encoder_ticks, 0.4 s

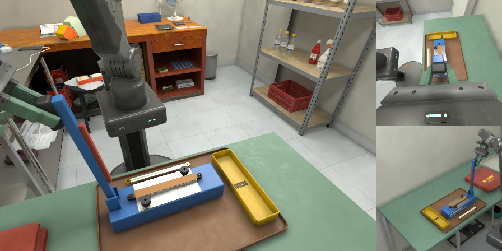R joints 34 38 54 40 108 67, 535 -213 364, 6 69 -72, 100 -8 0, 32. Torso joints 484. Base. Camera 928 -134 573, -73 35 -59, 44 90 -1
2431,2486,2660,2499,3273,2807,32,484,0,0,2048

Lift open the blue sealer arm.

2449,2501,2643,2512,3292,2799,24,484,0,0,2048
